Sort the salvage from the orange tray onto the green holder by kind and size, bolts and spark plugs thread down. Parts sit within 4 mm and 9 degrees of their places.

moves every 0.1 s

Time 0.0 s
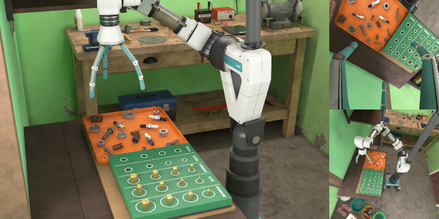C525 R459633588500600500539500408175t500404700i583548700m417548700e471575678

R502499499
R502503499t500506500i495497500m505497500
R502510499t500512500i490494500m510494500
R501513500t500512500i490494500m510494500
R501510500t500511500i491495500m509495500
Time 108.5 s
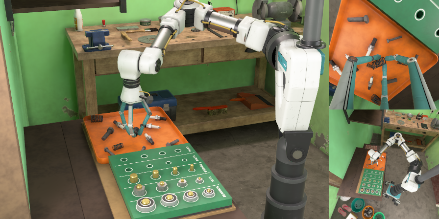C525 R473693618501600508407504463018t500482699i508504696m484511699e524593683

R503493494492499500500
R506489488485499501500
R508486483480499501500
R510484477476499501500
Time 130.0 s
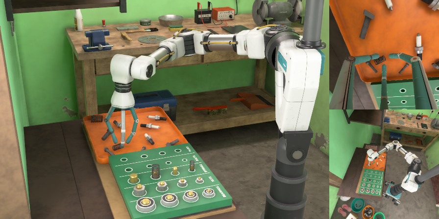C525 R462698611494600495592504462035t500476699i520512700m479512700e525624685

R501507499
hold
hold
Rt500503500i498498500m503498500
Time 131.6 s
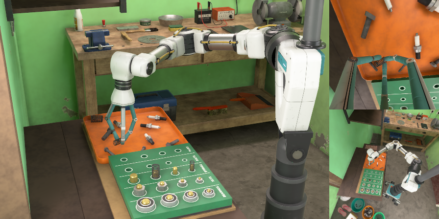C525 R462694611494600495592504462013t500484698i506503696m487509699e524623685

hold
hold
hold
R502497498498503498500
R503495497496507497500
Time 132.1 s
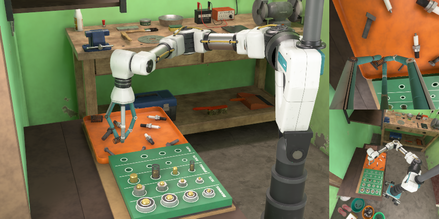C525 R462693611494600495592503461013t500484698i506503696m487509699e524622685

R506492494492512494500m506490497
R508490492489515492500
R511489489486518490500
R513489487486519489500
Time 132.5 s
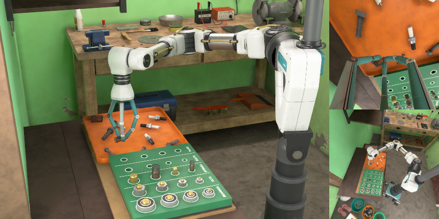C525 R464691608500599485585492449013t500484698i505503696m487509699e526623687

R514488484486519488500
R516488482487519487500
R517489481487519486500e505503506
R518489480488518485500
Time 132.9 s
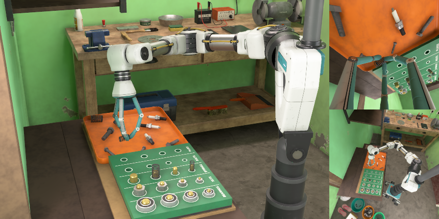C525 R469687602509595469570472434013t500484698i505503696m487509699e528625689

R519489479488518485500m506489497
R520490478488517484500
R521491477489517483500
R521492477489517482500
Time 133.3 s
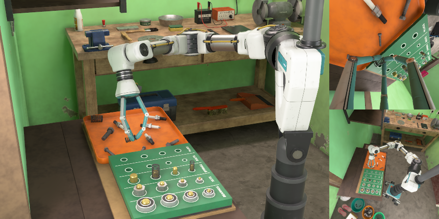C525 R476684594517587455550453427013t500484698i505503696m486508699e529627691

R521492476490516481500
R522493475490516481500
R522493475491515480500
R523494475491514480500
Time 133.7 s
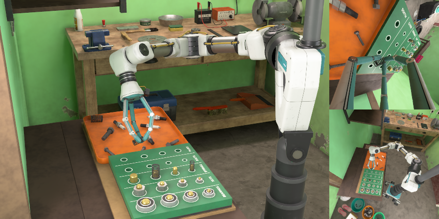C525 R483681586525577442525437427013t500484698i505503696m486508699e531630692

R523494475492514479500e504510502
R523495474492513479500e504509502
R523496474492513478500e504511501
R522497474492512478500t500506499m507490496
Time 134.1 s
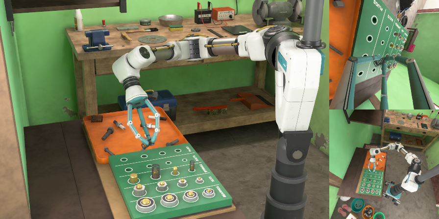C525 R490679577532565431498428431013t500484698i505503696m486508699e532633692

R522498475492511477500
R521498476493510477500
R521500476493509476500
R520501477494509476500
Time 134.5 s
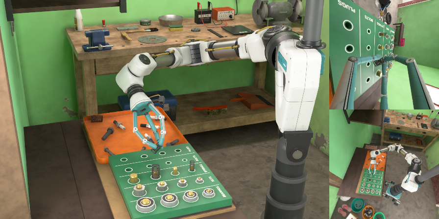C525 R497678569538550422471426439013t500483699i505503696m486508699e533638691

R520502478494508475500
R519503479494507475500
R518504480494506475500e504519494
R516505481495505475500
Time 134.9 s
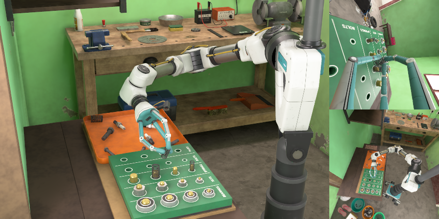C525 R503678562543533416447434447013t500483699i505503696m486508699e535645690

R515507482495505475500
R513508484495504475500
R511509488496503478500t500508498m506491497
R508508491497502481500
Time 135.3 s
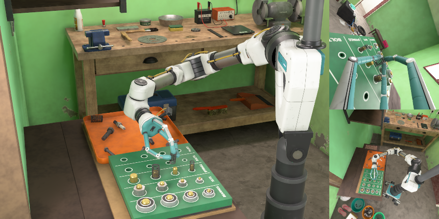C525 R508679557546516413428449453013t500483699i505503696m486508699e536652687

R505505494498501488500
hold
hold
hold
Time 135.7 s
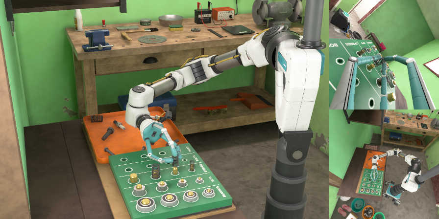C525 R509680556546510412423456454013t500483699i505503696m486508699e536655685

R502502499498500502500
R502505499496500504500
R502508499496500504500
R501509499
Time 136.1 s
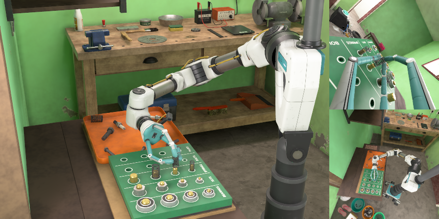C525 R509681556546508412424452456013t500483699i505503696m486508699e537657685

R501510499
R501511499500500501500
R501511499
R501511499t500506498m505493498
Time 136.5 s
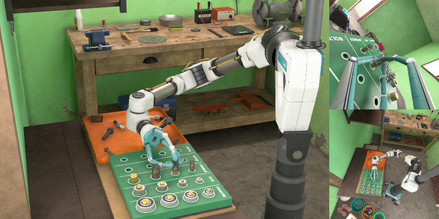C525 R509685556546508412425451456013t500483699i505503696m486508699e538659684

R501508499t500502499m502498499e499500498
Rt500499500m499500500e498499499
Rt500498500i501501500m499500500
Rt500498500i502501500m499500500
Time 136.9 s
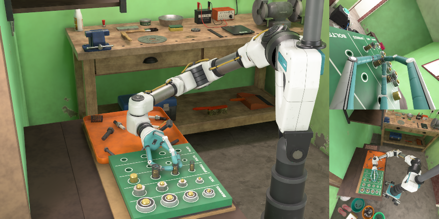C525 R509687556546508412425451456016t500482699i505503696m485509699e538659683

Rt500498500i503502500m498501500
Rt500495500i508504501m495502500
Ri511506502m496502500
Ri510505502
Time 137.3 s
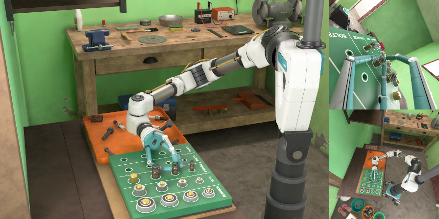C525 R509687556546508412425451456028t500477699i513508697m480511699e538659683

Ri506504502m499501500
Ri503502501
Ri502501501
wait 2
R497496506
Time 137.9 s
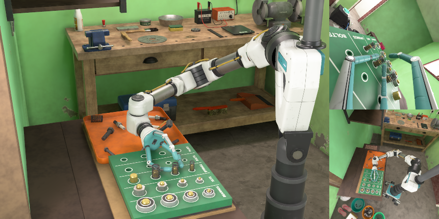C525 R509687556546508412425451456034t500476699i520512700m480512700e538659683

R494492512
R491489517502500504500
R490488518504499508500
R485487524507499514500
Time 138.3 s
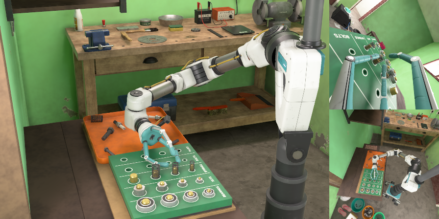C525 R506685560546511412426449456034t500476699i520512700m480512700e538656686

R480486532509499519500t500497500i503502500m497502500
R474485540511498522500t500495500i505503500m495503500e498465521
R471486545511497523500e498464520
R469488547512496523500
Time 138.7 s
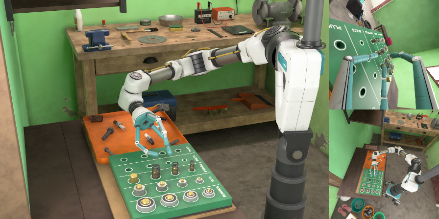C525 R499682572543530415440439448044t500471699i525514700m475514700e537646692

R468491548512495523500
R468492549512494523500
R467492550513494523500
R467493551513493522500e498474508
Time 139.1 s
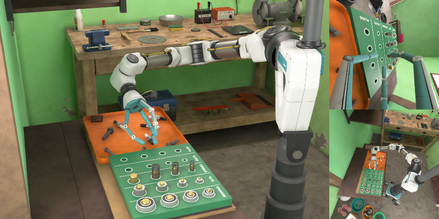C525 R488681588537551422459434437045t500471699i525514700m475515700e537637696

R466494551514492522500
R466496551514491521500
R466497551514491521500
R466498551514490520500
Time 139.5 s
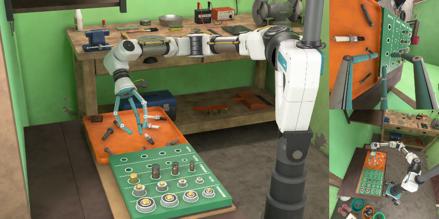C525 R476681606529569434481437425045t500471699i525514700m475515700e536630697

R467498551515490520500
R467499551515489519500e495483499
R467500550516488519500e495483498
R467500551516488518500
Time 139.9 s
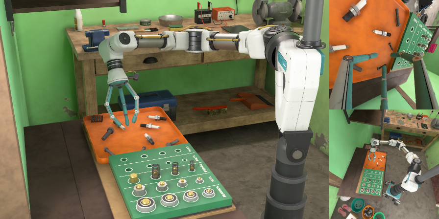C525 R464682624520584449503448415045t500471699i525515700m475515700e535625697

R467501549517487517500
R468503549517487516500
R468504547517487516500
R469505546518486515500
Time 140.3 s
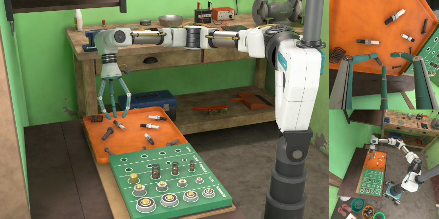C525 R453684641510594467524466409045t500471699i525514700m475515700e533622696

R470506545518486515500
R472507543519486514500e496493497
R474509540519486513500e496496497
R479509533518488511500
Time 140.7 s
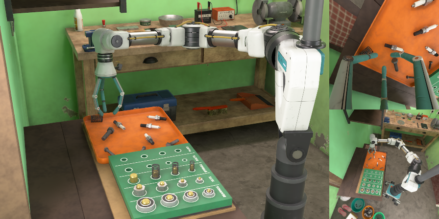C525 R442687657498599487542489410045t500471699i525515700m475515700e531620695

R483509525515490509500
R490506515510493506500
hold
hold
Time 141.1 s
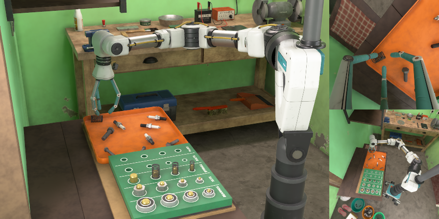C525 R437690665491600500551504414045t500471699i525515700m475515700e531620695

hold
hold
R501503498500501500500
R501508498
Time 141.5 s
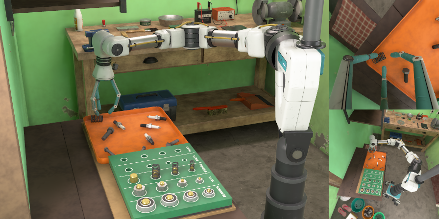C525 R437691665491600500551505414045t500471699i525515700m475515700e531620695

R501512498
R501514498
R501514499
R501514499
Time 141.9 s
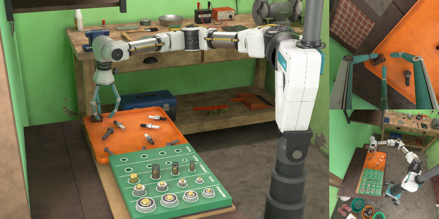C525 R437696665491600500550504414045t500471699i525515700m475515700e531622694

R501512499
R501510499
hold
hold
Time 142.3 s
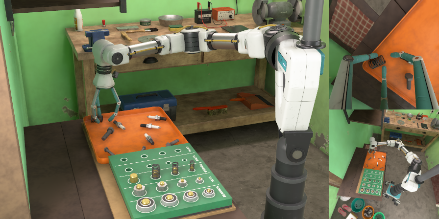C525 R437699665491600500550504414045t500471699i525515700m475515700e531624694

hold
Rt500502500i497499500m503498500
Rt500508500i493496500m507496500
Rt500511500i490494500m511494500
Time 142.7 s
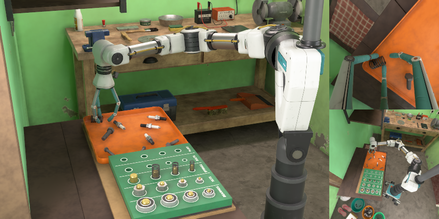C525 R437699665491600500550504414035t500476699i521512700m479513700e531624694

Rt500501500i497498499m503498499
Rt500503499i495497498m507494497
Rt500506498i494496497m509492496
Rt500508497m507493497
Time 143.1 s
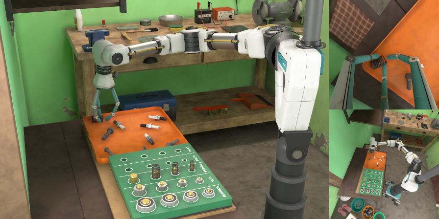C525 R437699665491600500550504414027t500476699i513507697m483512699e531624694

R502494499t500510497i494497498m508492497
R502489499m507490498
R501481499i498499500
R501477499m506488497
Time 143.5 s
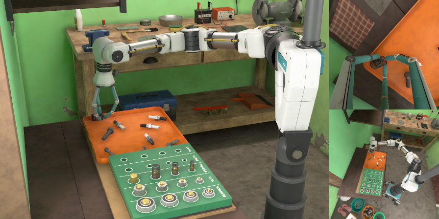C525 R437696665491600500550505414023t500478699i509505696m483513699e531623694

R501480498
hold
hold
hold
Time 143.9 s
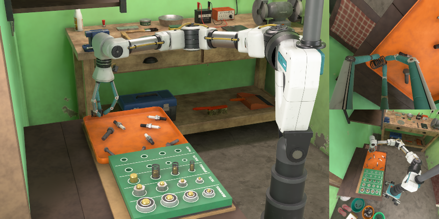C525 R437692665491600500550504414023t500478699i509505696m482513699e531622694

hold
R503495494497502498500
R505492487494505496500
R508488475489509494500
R512485465485511491500e494495493
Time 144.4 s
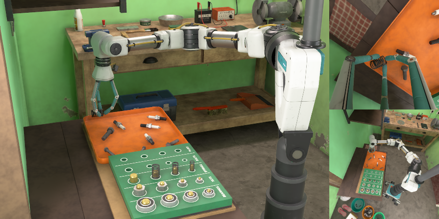C525 R438691661494600495546498411023t500478699i509505696m482513699e530621693

R515484456483513489500
R516483451482514488500m506488497
R517485447482514487500
R518486445483513486500
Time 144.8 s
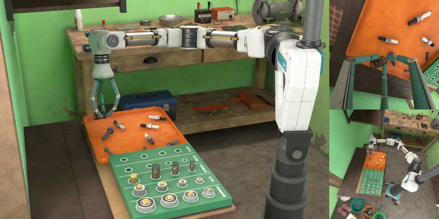C525 R443686645504597476531476408024t500477699i509505696m481512699e528620691

R519488445483513485500
R519488444484513484500
R519489442484513483500e492507487
R519489442484512483500e492508487
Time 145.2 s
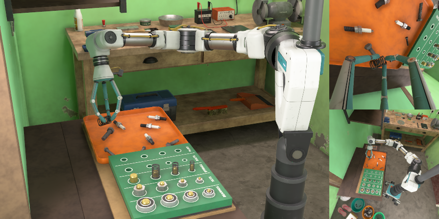C525 R450682627515589458512456411024t500477699i509505696m481512699e526623687

R519490440484512482500e493509487
R520491440485511482500
R520493440486511481500
R520493440486510481500
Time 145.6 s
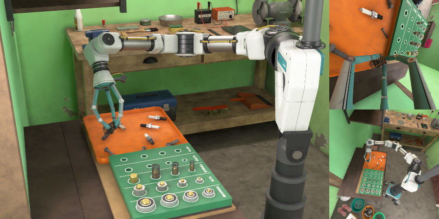C525 R456679606526577441491442419024t500477699i509505696m481512699e524626683

R520494440486510480500
R520495440486509479500e495519482
R520496440487508479500e495518481
R520497440487507479500
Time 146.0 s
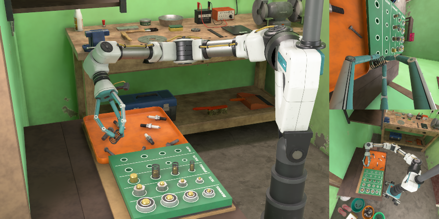C525 R463676587534560428469435431024t500477699i509505696m481512699e522632678

R520499440488507478500
R520500441488506478500
R519501442488506477500
R519503444488505477500e497527471
